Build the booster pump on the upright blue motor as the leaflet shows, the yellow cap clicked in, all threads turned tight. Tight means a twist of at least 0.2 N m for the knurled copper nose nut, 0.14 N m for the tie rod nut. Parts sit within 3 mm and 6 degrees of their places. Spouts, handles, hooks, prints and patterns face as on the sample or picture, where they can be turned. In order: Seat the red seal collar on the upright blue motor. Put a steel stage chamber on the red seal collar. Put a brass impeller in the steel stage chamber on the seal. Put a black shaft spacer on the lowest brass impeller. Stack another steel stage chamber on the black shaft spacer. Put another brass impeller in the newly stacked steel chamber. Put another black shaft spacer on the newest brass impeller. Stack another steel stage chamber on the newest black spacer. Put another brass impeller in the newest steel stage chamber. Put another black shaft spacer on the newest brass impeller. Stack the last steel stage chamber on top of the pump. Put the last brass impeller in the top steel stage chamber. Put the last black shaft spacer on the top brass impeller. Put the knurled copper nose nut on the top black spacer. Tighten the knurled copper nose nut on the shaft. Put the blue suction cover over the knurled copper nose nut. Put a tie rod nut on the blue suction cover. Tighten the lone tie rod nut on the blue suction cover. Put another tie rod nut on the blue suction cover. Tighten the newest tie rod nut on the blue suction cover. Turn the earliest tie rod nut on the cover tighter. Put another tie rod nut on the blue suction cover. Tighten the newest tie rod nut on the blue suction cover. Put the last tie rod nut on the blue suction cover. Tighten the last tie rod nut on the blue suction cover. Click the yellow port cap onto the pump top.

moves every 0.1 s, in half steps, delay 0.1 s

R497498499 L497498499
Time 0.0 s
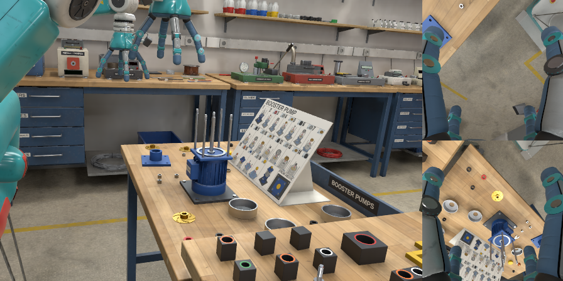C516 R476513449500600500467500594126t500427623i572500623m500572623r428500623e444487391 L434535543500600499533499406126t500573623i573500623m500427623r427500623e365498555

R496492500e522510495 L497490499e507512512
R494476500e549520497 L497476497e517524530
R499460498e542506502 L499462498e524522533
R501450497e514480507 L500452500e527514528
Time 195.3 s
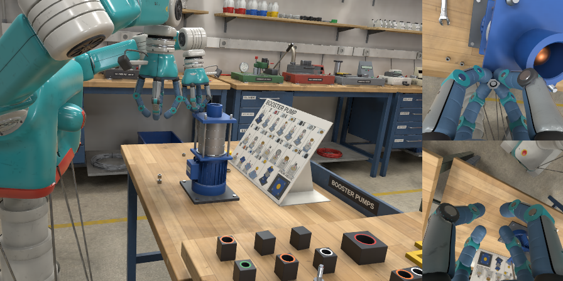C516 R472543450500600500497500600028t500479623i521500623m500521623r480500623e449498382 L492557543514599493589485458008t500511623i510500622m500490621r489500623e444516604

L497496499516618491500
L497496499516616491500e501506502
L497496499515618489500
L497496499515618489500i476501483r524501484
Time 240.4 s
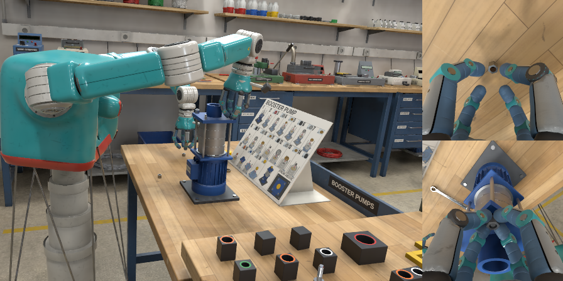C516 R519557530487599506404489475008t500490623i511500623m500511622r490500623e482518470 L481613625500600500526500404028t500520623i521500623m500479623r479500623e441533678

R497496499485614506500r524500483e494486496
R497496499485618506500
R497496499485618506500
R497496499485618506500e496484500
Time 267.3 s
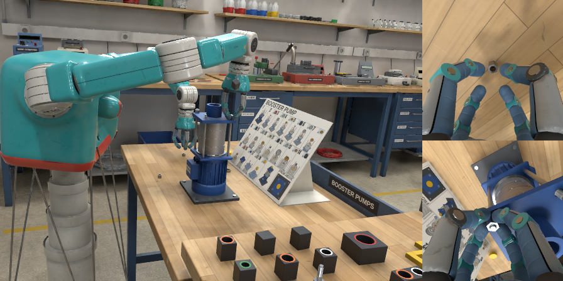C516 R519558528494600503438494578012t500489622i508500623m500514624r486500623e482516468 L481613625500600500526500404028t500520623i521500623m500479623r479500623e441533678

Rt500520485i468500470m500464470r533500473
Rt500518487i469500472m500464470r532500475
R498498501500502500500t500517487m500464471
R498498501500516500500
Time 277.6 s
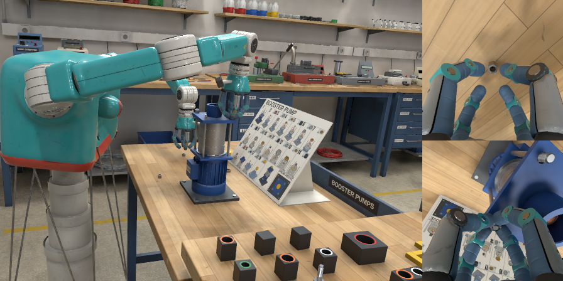C516 R519558529494600503491496600007t500494618i509500619m500514621r490500620e481515468 L481613625500600500526500404028t500520623i521500623m500479623r479500623e441533678

Ri476501481r526501479
Rt500511492i476502481r526502479
Ri476502481r526502480
R498498501i475502480r526502479
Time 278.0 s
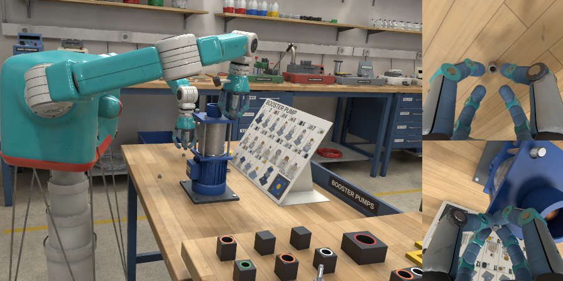C516 R519558529493600503500497600007t500494618i510500619m500514621r490500620e481515468 L481613625500600500526500404028t500520623i521500623m500479623r479500623e441533678

Ri475502480r526502479
Ri475502480r526502479
Ri475502480r526502479
Rt500509493i478502483m500474481r523502483
R498496501t500504497i490501494m500488493r510501494
R499494503t500499500i501500500m500500501r499500500
Rt500498500i502500500m500501500r498500500
Rt500498500i502500500m500501500r498500500
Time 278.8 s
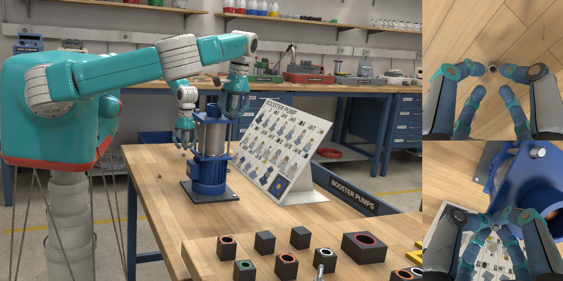C516 R519558529493600503500497600009t500493618i510500619m500515621r489500620e481515468 L481613625500600500526500404028t500520623i521500623m500479623r479500623e441533678

hold
hold
R500496500502488499500
R500496500502472499500t500492504i507500503m500502502r495500503
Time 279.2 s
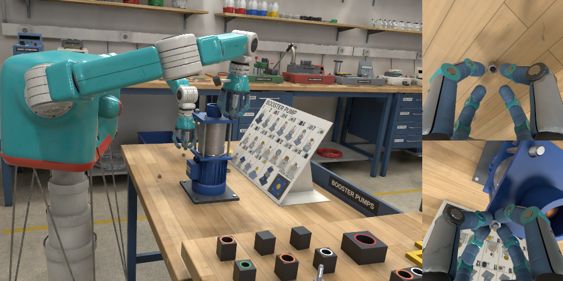C516 R519558529494600503499497600013t500490619i513500620m500516621r487500620e481515469 L481613625500600500526500404028t500520623i521500623m500479623r479500623e441533678

R498498501504448498500t500494504i503500502m500500501r498500502
R498498501506426498500t500499501i497500499m500495498r504500499
R497498499506426500500t500508496i486500494m500486493r513500493
R497498499505438502500t500502501i499500502m500497501r502500501e501504502
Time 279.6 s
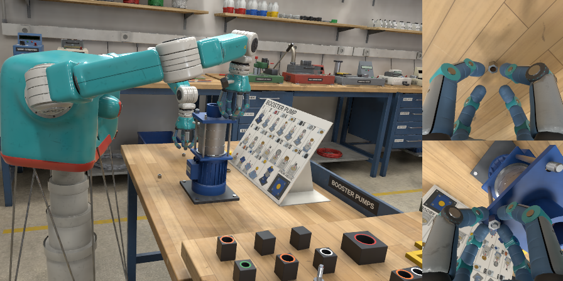C516 R519558529493600503457494590016t500486621i514500621m500516622r487500621e482517469 L481613625500600500526500404028t500520623i521500623m500479623r479500623e441533678

R497498499502462499500t500500503i506500503m500504502r495500503
R497498499500486496500t500501500i495500498m500493497r506500498
R497498499498498496500t500512492i481500487m500479487r520500487
Rt500519487i471500480m500470480r530500479
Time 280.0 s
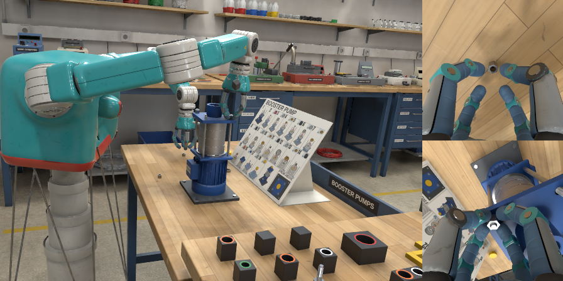C516 R519558529494600503438493578012t500489622i512500621m500514622r487500622e482517469 L481613625500600500526500404028t500520623i521500623m500479623r479500623e441533678

Rt500513493i481500489m500478487r522500486
R499496498t500513492i480500487m500477485r523500485
Rt500515491i477500485m500473482r526500482
Rt500517488i474500481m500470478r529500478
Rt500519486i471500478m500468475r531500475
R498496501500512500500
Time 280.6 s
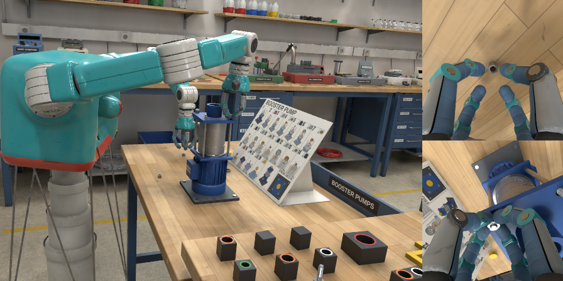C516 R519558529494600503438494578008t500492621i510500620m500513622r489500621e482517469 L481613625500600500526500404028t500520623i521500623m500479623r479500623e441533678

R498496501498526501500
R498496501498534501500
R498496501498538501500
R501496502498538501500
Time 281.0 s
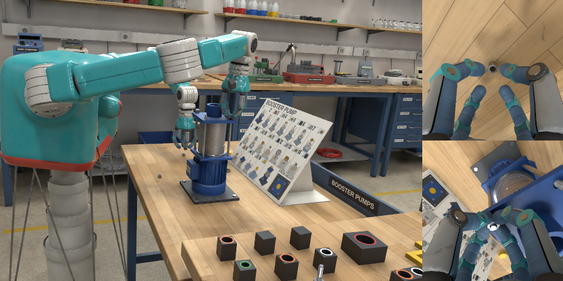C516 R519558529494600503450494587008t500491621i509500620m500512621r489500621e482516469 L481613625500600500526500404028t500520623i521500623m500479623r479500623e441533678

R503496501498536501500i474500479
R503496501498530501500
R500498500500496500500
hold
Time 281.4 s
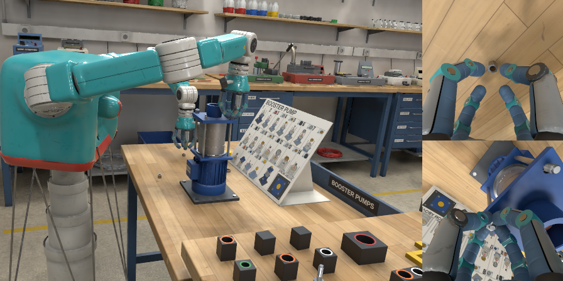C516 R518558529493600503473495596007t500491621i508500620m500512621r488500622e482516469 L481613625500600500526500404028t500520623i521500623m500479623r479500623e441533678

hold
Rt500518487i475500480m499470475r533500473
Rm498470475
Rm498470475
R503498503500512500500t499518487m498470475
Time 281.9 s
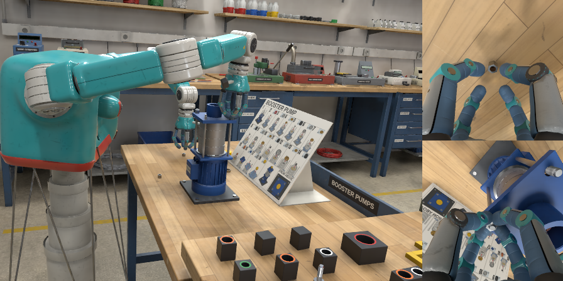C516 R518558529493600503467495594007t500491621i508500620m500511621r488500622e482516468 L481613625500600500526500404028t500520623i521500623m500479623r479500623e441533678

R506496504498526501500t499518487m498470475
R506496504498534501500t499518487m498470475
R505496502498534501500t499515490i479500485m498474482r528500480
R509496501503522507500t500506496i491500495m499489494r512500494
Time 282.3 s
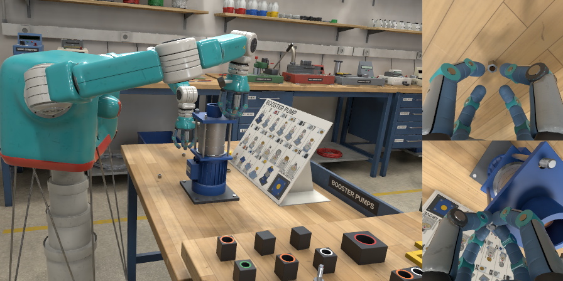C516 R518558529493600503485496599007t500491621i508500620m500512621r488500622e482516469 L481613625500600500526500404028t500520623i521500623m500479623r479500623e441533678

R511494500507510517500t500499500i501500500m500501500r499500500
R508492499509504516500t500499499i501500499m500502499r498500500
R504492500506502508500t500498499i501500498m500502499r496500500
Rt500497500i500500498m500503500r495500501
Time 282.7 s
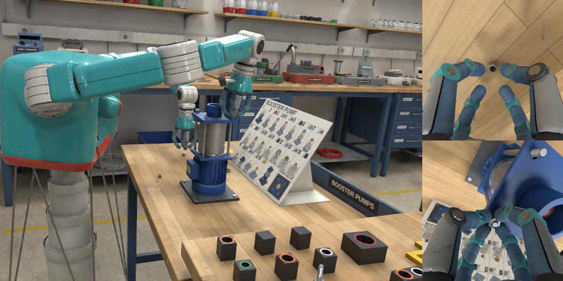C516 R519557529484598508493491599012t500489621i514500622m500514622r488500622e482518471 L481613625500600500526500404028t500520623i521500623m500479623r479500623e441533678

Rm500502500
Ri498500498m500501500
hold
Ri498500499r499500500
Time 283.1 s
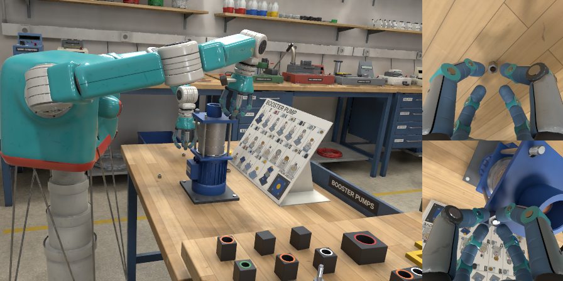C516 R519557529484598508493491599017t500486621i514500620m500516621r484500622e482518471 L481613625500600500526500404028t500520623i521500623m500479623r479500623e441533678

R498494501t500496502i505500503m500503502
R498472501500496500500m500502502r499500501
R493448503501490497500e490468508
R478442509501470491500
R465450514501450487500
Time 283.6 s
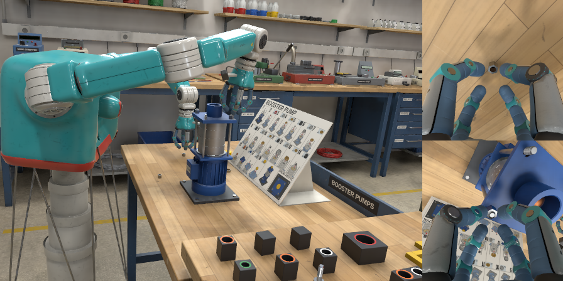C516 R519552530484598508490490599022t500483623i518500623m500518623r482500623e481515472 L481613625500600500526500404028t500520623i521500623m500479623r479500623e441533678

R460464519500438485500
R458476519500436485500
R457482517498436486500
R457486517496436484500
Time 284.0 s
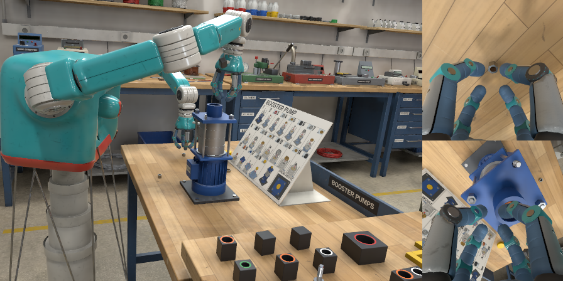C516 R511544533493600503449494586022t500482623i518500623m500518623r482500623e480510472 L481613625500600500526500404028t500520623i521500623m500479623r479500623e441533678

R458492519494436485500e494486502
R458494519495436487500e495488504
R460498519493436488500e496490506
R460500519489436489500e490478506
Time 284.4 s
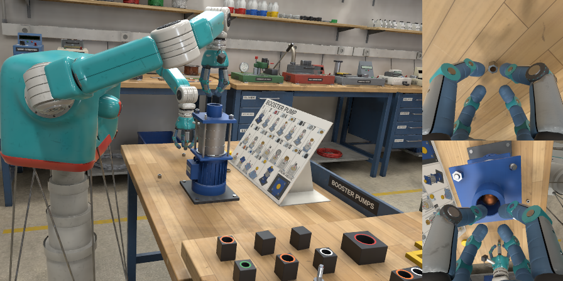C516 R503543537504600498414504552022t500482623i518500623m500518623r482500623e479507472 L481613625500600500526500404028t500520623i521500623m500479623r479500623e441533678

R458506519487438490500e489476511
R459512517488442492500e496490510
R469518513489452494500
R480520508492468497500
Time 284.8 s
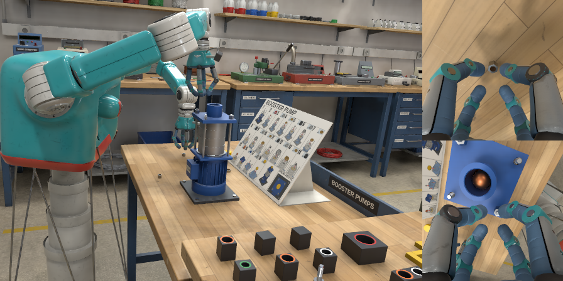C516 R495544541513599493401514507022t500482623i518500623m500518623r482500623e477504474 L481613625500600500526500404028t500520623i521500623m500479623r479500623e441533678

R489512505497484499500
hold
R497498499500500500500
hold
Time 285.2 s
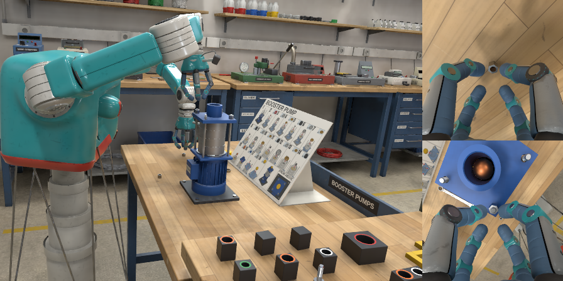C516 R492547542516598492402516491022t500482623i518500623m500518623r482500623e478505475 L481613625500600500526500404028t500520623i521500623m500479623r479500623e441533678

hold
hold
R498516501
R498534501
R500534500
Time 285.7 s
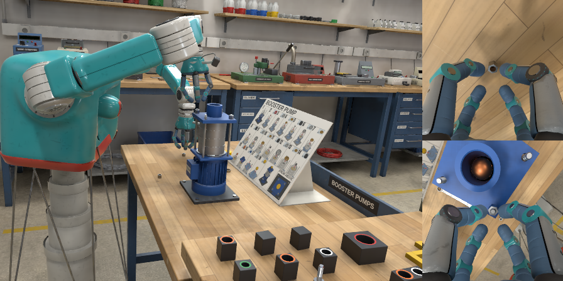C516 R492550542516598492402515491022t500482623i518500623m500518623r482500623e478506475 L481613625500600500526500404028t500520623i521500623m500479623r479500623e441533678

R500524500
R497518499
R497516499t500504500i496500500m500496500r505500500
R498510501t500505500i495500500m500495500r506500500
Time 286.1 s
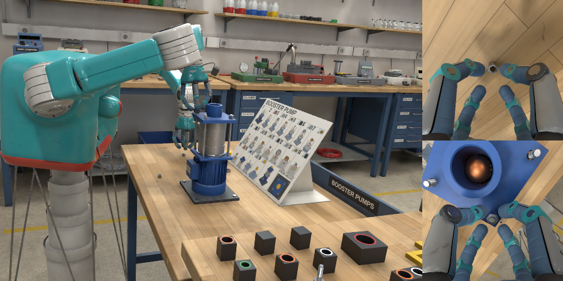C516 R492556542516598492402516491022t500483623i518500623m500518623r483500624e480510475 L481613625500600500526500404028t500520623i521500623m500479623r479500623e441533678

R498504501501500502500t500505500m500495500
R498500501502500504500t500505500i495500500m500494500r506500500
R500500500502500504500t500503500i495500500m500499499r506500499
Rt500501500i498500500m500497499r502500499
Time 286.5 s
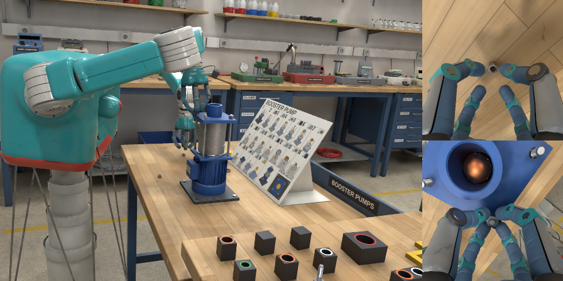C516 R492557542514599493401514491014t500487624i514500624m500514624r488500624e480511474 L481613625500600500526500404028t500520623i521500623m500479623r479500623e441533678

Rt500507496i490500494m500487493r511500494
Rt500514491i480500487m500478487r520500487
Rt500518488i475500482m500472481r526500482
R499498498502508499500t500520486i473500480m500468477r528500479
R498498501507548495500t500524483i469500475m500464471r532500473e495488498
R498498501512592493500t500525482i469500475m500464470r533500472
